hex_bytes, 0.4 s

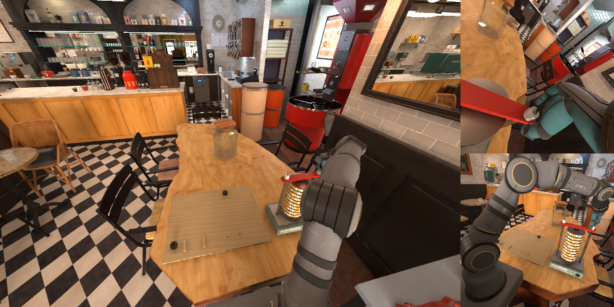R 399 455 539, 2 100 1, 21 -1 98, 29, tips 12 11 104, 13 68 105, 5 36 61. Base. Camera 788, 0 56 83, 100 0 0

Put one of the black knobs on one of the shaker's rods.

8717D06D38018007F2A38800800800800800800800800800800800800
